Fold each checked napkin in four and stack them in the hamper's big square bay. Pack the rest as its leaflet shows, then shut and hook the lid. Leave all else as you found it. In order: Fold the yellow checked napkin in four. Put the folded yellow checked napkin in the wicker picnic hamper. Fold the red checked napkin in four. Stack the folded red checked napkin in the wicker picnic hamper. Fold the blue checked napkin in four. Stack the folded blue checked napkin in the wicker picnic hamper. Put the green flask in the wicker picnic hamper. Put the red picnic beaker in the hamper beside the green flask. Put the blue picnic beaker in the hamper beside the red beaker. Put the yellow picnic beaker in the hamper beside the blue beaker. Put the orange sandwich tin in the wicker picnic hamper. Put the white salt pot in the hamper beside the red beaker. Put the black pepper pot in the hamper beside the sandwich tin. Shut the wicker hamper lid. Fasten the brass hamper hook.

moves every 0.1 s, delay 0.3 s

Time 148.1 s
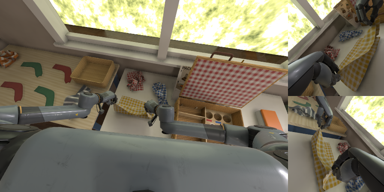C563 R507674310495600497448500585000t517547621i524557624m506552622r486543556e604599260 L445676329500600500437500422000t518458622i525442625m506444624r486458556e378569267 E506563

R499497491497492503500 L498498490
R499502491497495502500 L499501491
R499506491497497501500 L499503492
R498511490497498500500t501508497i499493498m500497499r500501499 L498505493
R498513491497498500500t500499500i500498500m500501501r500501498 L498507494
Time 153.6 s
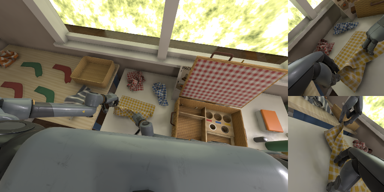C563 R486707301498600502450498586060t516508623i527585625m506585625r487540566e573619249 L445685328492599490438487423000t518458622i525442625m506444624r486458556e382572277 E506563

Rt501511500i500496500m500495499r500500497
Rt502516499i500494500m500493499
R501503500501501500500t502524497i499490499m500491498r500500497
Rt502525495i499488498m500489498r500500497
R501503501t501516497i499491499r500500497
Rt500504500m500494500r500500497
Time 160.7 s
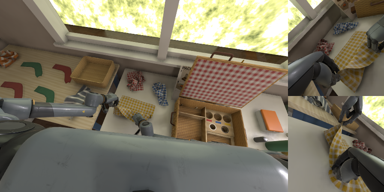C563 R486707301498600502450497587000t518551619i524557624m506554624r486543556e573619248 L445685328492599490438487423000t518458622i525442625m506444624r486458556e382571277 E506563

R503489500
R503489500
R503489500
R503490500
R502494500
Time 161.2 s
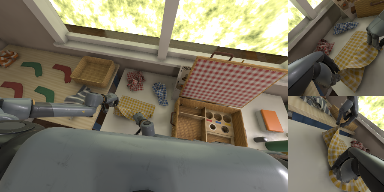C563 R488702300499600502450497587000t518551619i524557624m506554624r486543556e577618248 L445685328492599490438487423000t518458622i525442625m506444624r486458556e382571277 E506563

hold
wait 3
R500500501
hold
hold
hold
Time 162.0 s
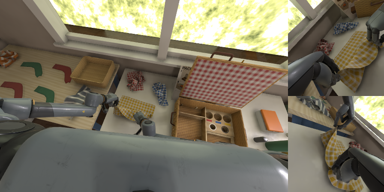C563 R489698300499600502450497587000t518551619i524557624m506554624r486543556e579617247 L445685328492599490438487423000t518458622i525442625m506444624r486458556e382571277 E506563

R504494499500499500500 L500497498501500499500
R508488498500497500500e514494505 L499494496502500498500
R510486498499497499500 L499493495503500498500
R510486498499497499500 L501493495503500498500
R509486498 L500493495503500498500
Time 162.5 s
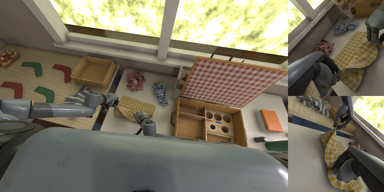C563 R490697300499600502449497586000t518551619i524557624m506554624r486543556e580617247 L445684327493599491438488423000t518458622i525442625m506444624r486458556e382571276 E506563

R508487498499498500500 L499494495503500498500
R508487498499497500500 L499494495503500497500
R508487497499497499500 L499494495503500497500
R508487497499497499500 L499495495502500498500
R508487498500497500500 L499496495502500498500
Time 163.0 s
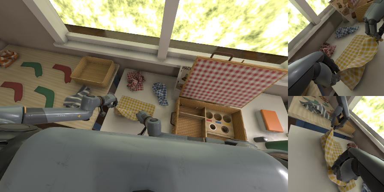C563 R495689299499600501445499583000t518551619i524557624m506554624r486543556e589613249 L445680325496600496438495422000t518458622i525442625m506444624r486458556e379571269 E506563

R509487498500497500500 L499496495
R508487498500496500500 L499496494
R507487498500496500500e513489507 L499496494
R507487498500496500500 L500496495
R507487498500496500500 L499496495
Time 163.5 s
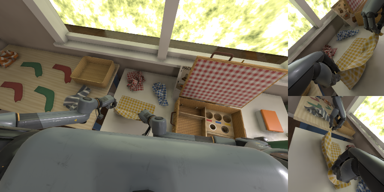C563 R500682298500600500440500580000t518551619i524557624m506553624r486543556e596608251 L445678322500600500437500422000t518458622i525442625m506444624r486458556e377571262 E506563

R507488497499496500500 L499497494
R504492498 L500498496
hold
hold
hold
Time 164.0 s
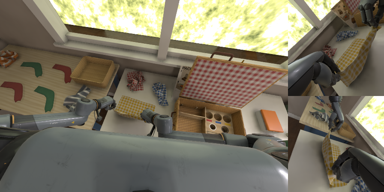C563 R503675297500600500434500575000t518551619i524557624m506553624r486543556e602603253 L444676319500600500437500422000t518458622i525442625m506444624r486458556e376569260 E506563

hold
hold
hold
hold
hold
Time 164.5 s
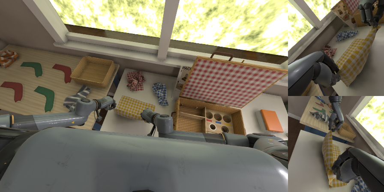C563 R503674296500600500434500575000t518551619i524557624m506553624r486543556e603602253 L444676319500600500437500422000t518458622i525442625m506444624r486458556e376569259 E506563

hold
R500508499499497501500 L500504499
R500516497498494502500 L499507498
R500517498498493502500 L500508498
R500516500498494502500 L500508500
R500513502498495502500 L500509502499500501500
R501511505497495502500 L501509505498500502500
R502509509497495502500 L501509510497500503500
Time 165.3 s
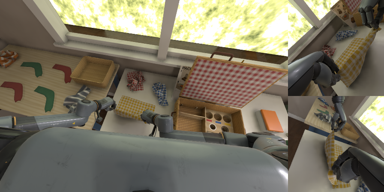C563 R503680296498600497429500570000t518551619i524557624m506553624r486543556e603602255 L444678319500600500437500422000t518458622i525442625m506444624r486458556e377571259 E506563

R503508513498496503500 L503509512496500503500
R504508516497496503500 L504508515496500503500
R504508518497496502500 L503508517497500503500
R504507520497496502500 L504508519497500503500
R504507520497496502500 L504509520496500503500
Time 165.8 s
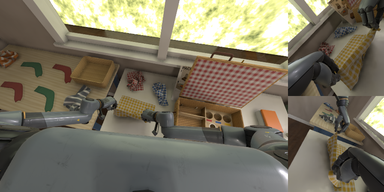C563 R504686299494600493423500563000t518551619i524557624m506553624r486543556e602600260 L445683322496600495437494422000t518458622i525442625m506444624r486458556e379573266 E506563

R504506522498496502500 L504509520496500503500
R503506521498496502500 L504509520497500503500
R504506520497495502500 L504509518497500503500e515499527
R504507518497496502500 L504509517497500502500
R503507517498498500500 L503508517497500502500
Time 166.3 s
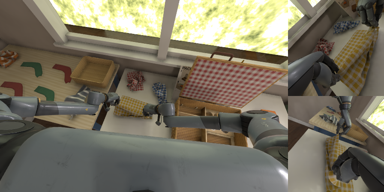C563 R506690310491599487418500557000t518551619i524557624m506553624r486543556e599595273 L447688332491599488438485423000t518458622i525442625m506444624r486458556e385574281 E506563

R502507516498498499500 L503508515497500503500
R502507515498499499500 L503509513498500503500
R502507515498499498500 L503510513498500502500
R502508514 L503510513497500502500
R502507515499499499500 L504509514497500502500
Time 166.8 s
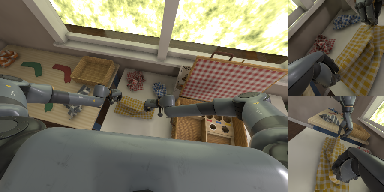C563 R507694318490598482414501552000t518551619i524557624m506553624r486543556e593588287 L448692341487598483439479424000t518458622i524442625m506444624r486458556e394574294 E506563

R503508514498499499500 L504509514498500502500
R502507515498499498500 L503509513498500502500
R502507515498499498500 L503510512497500502500
R502507515498499498500 L503510513497500502500
R502507514498499499500 L503510513498500502500
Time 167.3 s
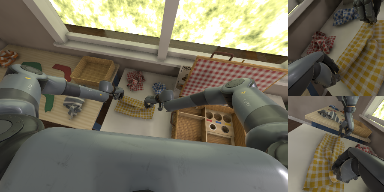C563 R509699327493597478413505550000t518551619i524557624m506553623r486543556e582583297 L450698349483596478440472425000t518458622i524442625m506444624r486458556e404575303 E506563

R502507513499499499500 L503509512498500502500
R501504508 L502505507499500502500
R500501502
hold
hold
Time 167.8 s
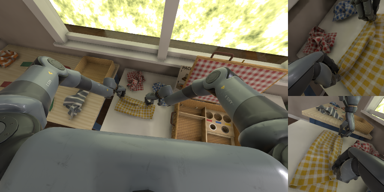C563 R510703334496596474413509548000t518551619i524557624m506553623r486543556e567579304 L451703355480594474441467427000t518458622i524442625m506444624r486458556e419575312 E506563

L500500500
hold
hold
hold
R500494492 L498493492501500499500
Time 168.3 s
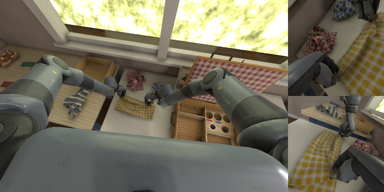C563 R510703335497597474413510548000t518551619i524557624m506553623r486543556e566580304 L452704357478594473441466427000t518458622i524442625m506445624r486458556e420575313 E506563

R500488485501500501500 L497486486502500498500
R500485483502500502500 L495484484503500497500
R499486482502500502500 L496484484504500497500
R499486483502500502500 L497484484503500497500
R499487483502500502500 L497485484503500497500
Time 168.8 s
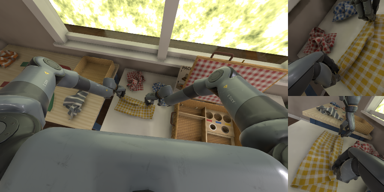C563 R510701332496597475413509548000t518551619i524557624m506553623r486543556e572578303 L451701353480595475441467426000t518458622i524442625m506444624r486458556e413574309 E506563

R499489483502500502500 L496486484503500498500
R498489482503499502500 L496487483503500498500
R498489481 L496487482503500497500
R498490481502500501500 L496487482503500497500
R498491481502500501500 L496486482503500496500
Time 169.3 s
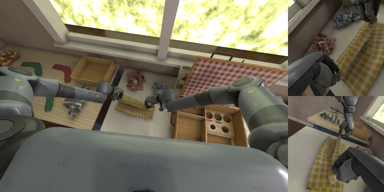C563 R509693323493598479412503548000t518551619i524557624m506553623r486543556e589581294 L449693345484597481439475424000t518458622i524442625m506444624r486458556e397572298 E506563

R498491480503500500500 L496486481504500496500
R497490479503500499500 L496486480505500496500
R497491478502500498500e510505483 L496486479505500496500
R497492478502500498500e508505484 L495487479505500496500
R497493478503500498500e508507483 L495489481505500495500
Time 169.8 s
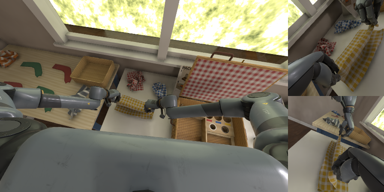C563 R508687313491598485412500548000t518551619i524557624m506553624r486543556e599586283 L447685335490599488438484423000t518458622i524442625m506445624r486458556e386571284 E506563

R497495480503500498500 L496492482505500495500
R497497481503500499500 L497495484505500496500
R497503481 L497499487
R497508482 L498502489
R498511486 L499504492
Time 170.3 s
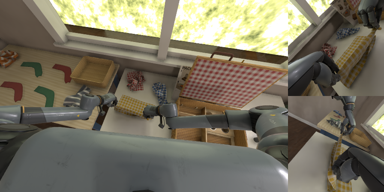C563 R506683302495599490412500548000t518551619i524557624m506553624r486543556e604590273 L445679325498600498437497422000t518458622i524442625m506445624r486458556e378570267 E506563

R499513490 L500506494
R499512497498499501500 L501508500498500501500
R500509504497500502500 L501508506497500502500
R503508511497500502500 L502509512496500503500
R503508514496500502500 L503510516495500504500
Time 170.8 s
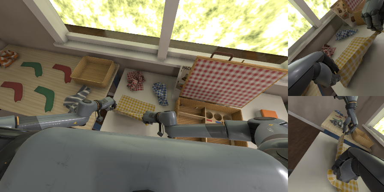C563 R505687294495600491412500548000t518551619i524557624m506553624r486543556e604596265 L444680319500600500437500422000t518458622i524442625m506445624r486458556e377572259 E506563

R503507516496500502500 L504511520495500504500
R503506518497500502500 L504511522496500503500
R504506519497500501500 L505511523496500503500
R504506519496500501500 L505512523496500504500
R503506519496500502500 L504512522496500504500e519499533
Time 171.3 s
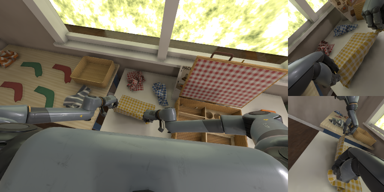C563 R506692299492599485412500548000t518551619i524557624m506553623r486543556e601594272 L445685326494600492438490422000t518458622i524442625m506445624r486458556e381573272 E506563

R504506518497500502500 L504511521496500503500
R503506516497500501500 L504511519497500503500
R502507514497501499500 L504511516497500503500
R502507513497501499500 L504511516497500503500
R502507513497500499500 L504511516497500502500
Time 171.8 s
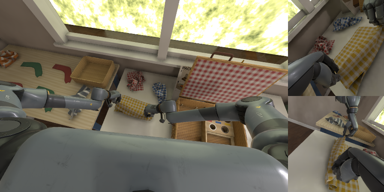C563 R508696309489597478412500547000t518551619i524557624m506553623r486543556e596589283 L448692338488598485438481424000t518458622i524442625m506445624r486458556e391574289 E506563

R502507514496500499500 L503511515497500502500
R502507514496500499500 L503511515497500503500
R502507513497500499500 L504512515497500503500
R502507512497500498500 L504512515497500503500
R502508511497500498500 L504511514497500503500
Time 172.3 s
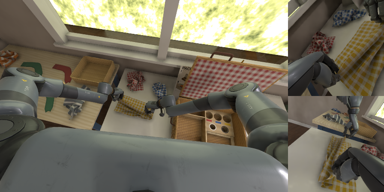C563 R509700316490595472412504548000t518551619i524557624m506553623r486543556e586585294 L449698347484596479439473425000t518458622i524442625m506445624r486458556e402575301 E506563

R502507512497500499500 L503510513498500502500
R501503508 L501506509499500501500
L500502503
hold
R500500499
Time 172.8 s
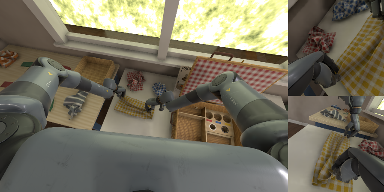C563 R510704322492594466412510547000t518551619i524557624m506553623r486543556e572581301 L451704355479594474441466427000t518458622i524442625m506445624r486458556e418575311 E506563

hold
hold
hold
R500488496502500500500 L499489495502500499500
R499476493504500500500 L498477490504500497500
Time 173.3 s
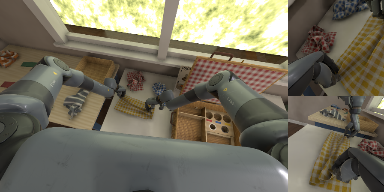C563 R510704323492594466412510547000t518551619i524557624m506553623r486543556e571581302 L451705356479594473441466427000t518458622i524442625m506445624r486458556e420576313 E506563

R498471492506500500500 L497473489505500496500
R497473490506500500500 L498474487505500495500
R498475490506500500500 L497476487505500495500
R498478490505499500500 L497478487505500496500
R498481489505499500500 L497481486505500496500
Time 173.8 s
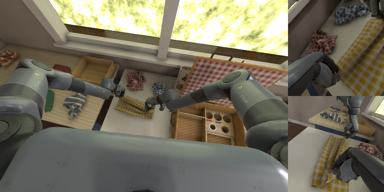C563 R510696321492595471412507548000t518551619i524557624m506553623r486543556e583578299 L451698352482596478440471425000t518458622i524442625m506445624r486458556e407573306 E506563

R497483488505500500500 L496482485505500495500
R497485487506500500500 L496484484505500495500
R497488486506500499500 L496485483505500496500
R497491485505501498500 L496487482504500497500
R496493484504502498500 L496488482503500497500
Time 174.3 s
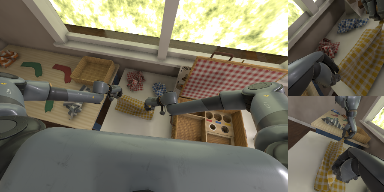C563 R508684316492598482412502548000t518551619i524557624m506553623r486543556e598580289 L449686345490599488438484423000t518458622i524442625m506445624r486458556e391571291 E506563

R495494483504503498500 L495489480502500498500
R495494481504503498500 L495490478502500498500
R495494480504503498500 L495491477503500498500
R494496479504503497500e502512483 L494492477503500498500
R494497479504503497500e500512484 L494494478502500497500
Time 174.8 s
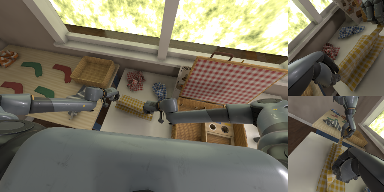C563 R506679308495600491414500551000t518551619i524557624m506553624r486543556e604587277 L447678336495600495437493422000t518458622i524442625m506445624r486458556e382569277 E506563

R494499480504503498500e500513483 L495497480502500497500t501485494
R495501482502504499500 L496500481502500498500
R496503483501505499500 L497501481502500498500
R496506483500505500500 L496502482503500498500
R495509482500504500500 L496504483503500498500
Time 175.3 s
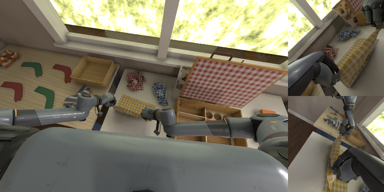C563 R504676299499600499417500555000t518551619i524557624m506553624r486543556e605594267 L444675325499600499437499422000t518458622i524442625m506445624r486458556e377568263 E506563

R495512482500504500500 L496507483503500498500
R496514483500505500500 L496508484502500497500
R496516484500505500500 L495510484502500498500
R496516485500504500500 L496510486503500498500
R498510491500503500500 L497507491
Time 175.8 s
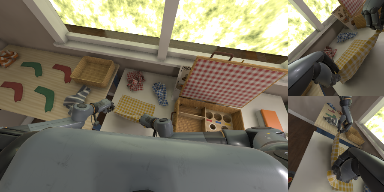C563 R501680289500600500422500563000t518551619i524557624m506553624r486543556e603601258 L442676314503600505437506422000t518458622i524442625m506445624r486458556e376573247 E506563

hold
R500501501
hold
hold
hold
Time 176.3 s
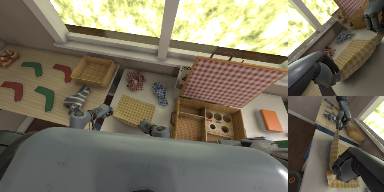C563 R500686283500600500427500568000t518551619i524557624m506553624r486543556e600606251 L440680309506599508438510422000t518458622i524442625m506445624r486458556e380579234 E506563

hold
hold
hold
R503500509499498501500 L502500509499500501500
R505500517498496502500 L504501516498500502500
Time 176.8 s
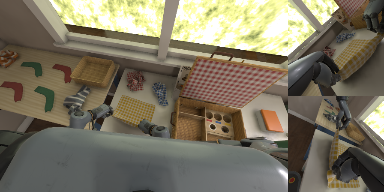C563 R500686283500600500427500568000t518551619i524557624m506553624r486543556e600606250 L440680308506599508438510422000t518458622i524442625m506445624r486458556e380579233 E506563

R505500521497495502500e505489523 L504501519497500502500
R505500521497495502500e504488524 L504501520497500502500
R505500519497495502500e503488521 L504501519497500502500e498491538
R504501517498495502500e502489520 L504501517497500502500
R504501517498495502500 L503501517497500502500
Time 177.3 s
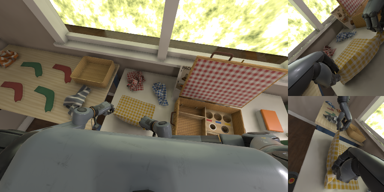C563 R501686287498600498424500565000t518551619i524557624m506553624r486543556e601603257 L441680313505600506438508422000t518458622i524442625m506445624r486458556e378577244 E506563

R505501517497496502500 L503501517497500502500
R505501517497497503500 L504502518497500503500
R504503517497497502500 L505504518497500503500
R504504516496497502500 L505506517496500503500
R504505515496497502500 L504508516496500503500
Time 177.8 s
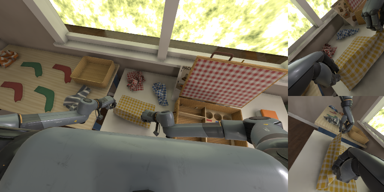C563 R503687298495600492418500557000t518551619i524557624m506553624r486543556e602596268 L443681324500600500438500422000t518458622i524442625m506445624r486458556e378573263 E506563

R503506515497498502500 L504510517496500504500
R503507515497498502500 L505511517496500504500
R504507515497497502500 L505511517496500503500
R504508515497497502500 L504512516496500503500
R503508514497498502500 L504512516496500504500
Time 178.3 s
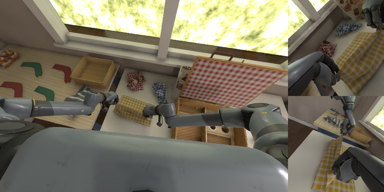C563 R505690306491599485415500552000t518551619i524557624m506553624r486543556e600591278 L446685333494600493438491422000t518458622i524442625m506445624r486458556e384572279 E506563

R503508514496498502500 L504512516496500504500
R504508514496499501500 L504511516496500503500
R504508515496500499500 L504512516496500503500
R503509514496500499500 L505513516496500503500e527498527
R503510514496500499500 L504513516496500503500
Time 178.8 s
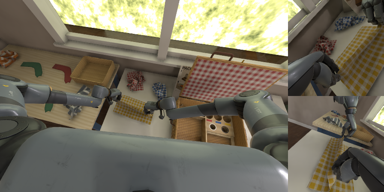C563 R507694314488597478412500548000t518551619i524557624m506553623r486543556e593586288 L448692342488598485439481423000t518458622i524442625m506445624r486458556e393573293 E506563

R503511514496500498500 L504513516496500503500
R503510514496500498500 L504514515496500503500
R503511514496500499500 L504515514497500504500
R503510513496500499500 L503514514497500504500
R502506508 L502508509
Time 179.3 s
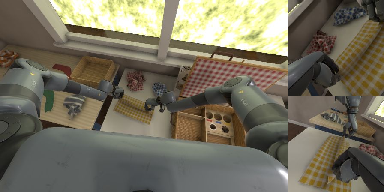C563 R509700321490595471412506548000t518551619i524557624m506553623r486543556e581582298 L450699351483596477440471425000t518458622i524442625m506445624r486458556e408572307 E506563

hold
R500500499 L500500499
hold
Li499511496
hold
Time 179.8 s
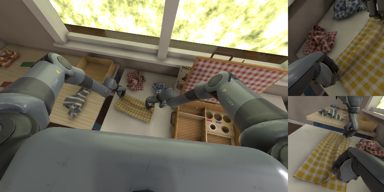C563 R511704326492593465412510547000t518551619i524557624m506553623r486543556e571582301 L451704356479594473441465427000t516456621i524442625m506450621r486458556e422573314 E506563

hold
hold
L500500500
hold
hold
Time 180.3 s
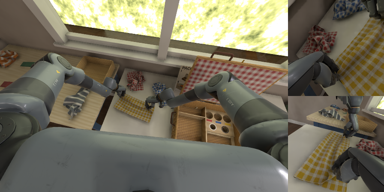C563 R510704326492594466412510547000t518551619i524557624m506553623r486543556e571582301 L451704356479594473441466427000t516456621i524442625m506450621r486458556e422574314 E506563

hold
R501500504 L502500505
R502500507 L504500509
R502500507 L504500510
R502500506 L503501508
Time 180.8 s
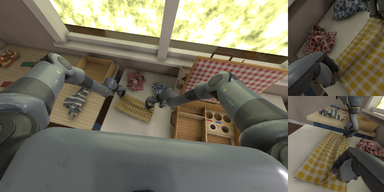C563 R510704326492594466412510547000t518551619i524557624m506553623r486543556e571582301 L451704356479594473441466427000t516456621i524442625m506450621r486458556e422574314 E506563

R502500505t502510495i499490496m500493496r500499502 L502500507t502494498i500506498m500498501r500500502
R502500504t500491502i500501499m500505499r500499505 L500499505t501507501i500498500m500490503r500502506
R501500502t499478504i501509500m500513501r500497507 L500499503t501516502i501492500m500485503r500501507
R500499502t499476505m500515503r500498507 L500500502t500518502i501491500m500485503
R501500503t499483503i501507501m500510502r500499505 L500500502m500492501r500501505
